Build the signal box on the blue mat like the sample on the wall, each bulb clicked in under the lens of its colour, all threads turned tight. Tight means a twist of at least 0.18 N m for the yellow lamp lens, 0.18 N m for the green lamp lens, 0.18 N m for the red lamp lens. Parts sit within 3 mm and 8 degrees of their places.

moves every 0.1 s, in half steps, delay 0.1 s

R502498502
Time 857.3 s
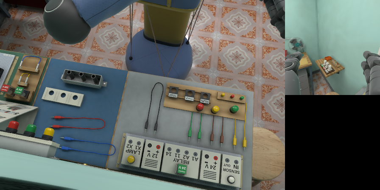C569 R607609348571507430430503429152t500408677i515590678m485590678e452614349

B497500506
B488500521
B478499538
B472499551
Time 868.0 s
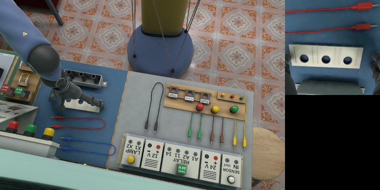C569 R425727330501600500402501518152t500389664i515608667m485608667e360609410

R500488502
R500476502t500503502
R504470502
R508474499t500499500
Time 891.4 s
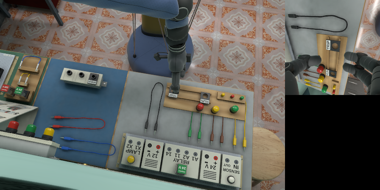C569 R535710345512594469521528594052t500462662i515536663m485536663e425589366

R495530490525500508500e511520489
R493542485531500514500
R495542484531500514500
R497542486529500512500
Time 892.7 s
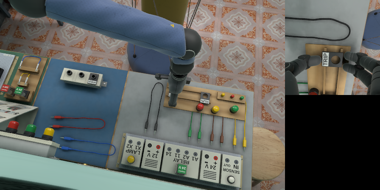C569 R532726340501600500520500598052t500462662i515536663m485536663e433600360

hold
Rt500497501i500496499m500496499
Rt500497501i500498499m500498499
Rt500500501i500498499m500498499
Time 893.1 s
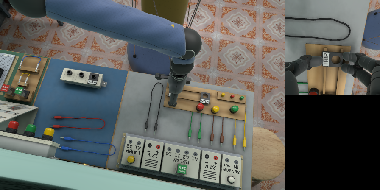C569 R532726340501600500520500598043t500465660i515531660m485531660e433600360

R502494502t500502499i500498499m500498499
R502486502
R502474504t500502498
R501460510e497472510
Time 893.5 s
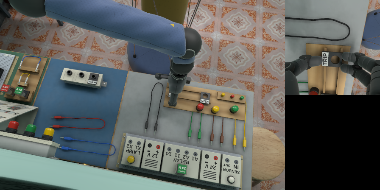C569 R532725340501600500520500598042t500465660i515530659m485530659e433599360

R483450515494500500500
R455448518484500497500
R427448520478500496500
R413452521476500496500
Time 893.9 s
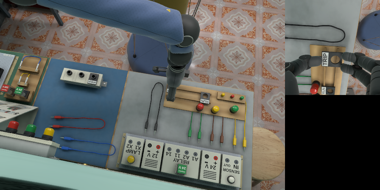C569 R528716342502600494520506598042t500465659i515530659m485530659e427592365

R409456519474500496500e391476563
R407462517476500496500e391480569
R403468518482500499500e393490571
R403474518486500503500e401498568
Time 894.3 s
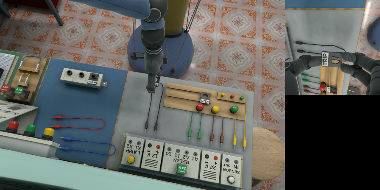C569 R508707346505597475520523595042t500465659i515530659m485530659e404586378

R401484518490500505500e403504570
R399490518494500506500e411508569
R399496518498502506500e415514571
R401496516501502508500
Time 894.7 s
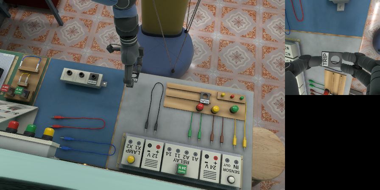C569 R483704349503595468519531593042t500465659i515530659m485530659e380586396

R399498518503502508500
R399500516507502507500e422526576
R399504516510502505500e428528578
R401506514514500503500e436530577
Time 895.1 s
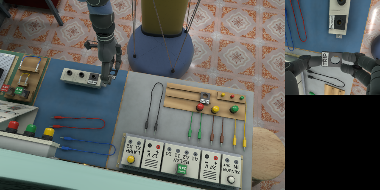C569 R464704352500595470519530593042t500465659i515530659m485530659e367590409

R401508514518500503500e440532575
R399510514522500500500e447534570
R401512514526502500500e453534560
R401512514526502498500e468528549
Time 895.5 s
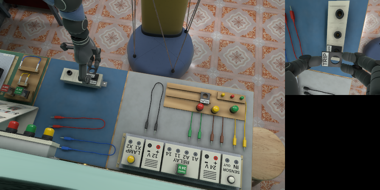C569 R439706355500599484519516597042t500465659i515530659m485530659e352598428

R409516513524502498500
R429518510518500501500
R444520508512500501500
R460520507
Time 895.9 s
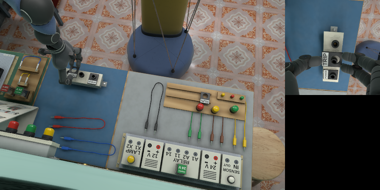C569 R423710358502600499519501598042t500465659i515530659m485530659e348602434

R476516506502500502500
R490506505t500501500i500498499m500498499
hold
hold
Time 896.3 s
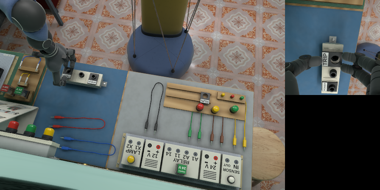C569 R416714359501600502519498598042t500465659i515530659m485530659e346605436

hold
hold
R502504502
R502510502
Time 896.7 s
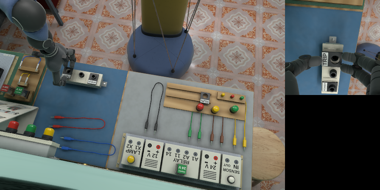C569 R416714359501600502519498598042t500465659i515530659m485530659e346605436

R500510502
R500504502
R502502502
R502504502
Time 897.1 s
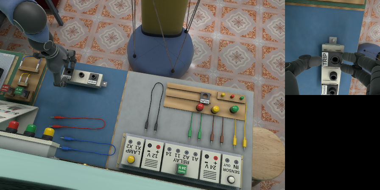C569 R416716359501600502519498598042t500465659i515530659m485530659e346606436

R502504502
R502506502e500500500
R502506502508500499500
R502504500514500497500
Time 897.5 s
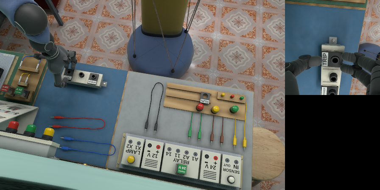C569 R416718359501600502519498598042t500465659i515530659m485530659e346606435

R502502500512500497500
R502500502
Rt500502500
hold
